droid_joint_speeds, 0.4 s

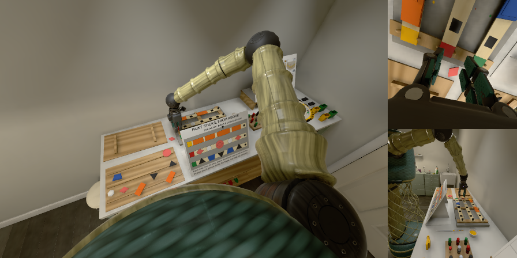R joints 106 36 42 99 -81 -51 -36, 742 -220 84, 0 0 -100, -100 -1 0, 44. Torso joints 824. Base. Head -27 50. Camera 119 -36 818, 58 -29 -76, -45 -89 0

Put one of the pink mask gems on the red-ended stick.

[-0.03, -0.18, 0.07, 0.06, -0.02, 0.00, -0.01, 0.61, 0.001, 0.000, 0.000, 0.000, 0.00, 0.00]
